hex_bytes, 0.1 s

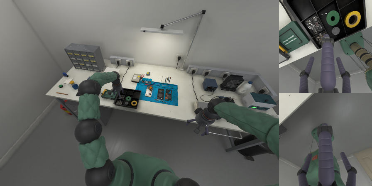R 365 660 259, 0 100 0, 98 0 -20, 102. L -200 804 636, 0 100 1, 98 0 -20, 80. Camera 956, 0 77 63, 100 0 0

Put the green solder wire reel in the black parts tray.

8008008008008008000017D17CB7CD800800800374
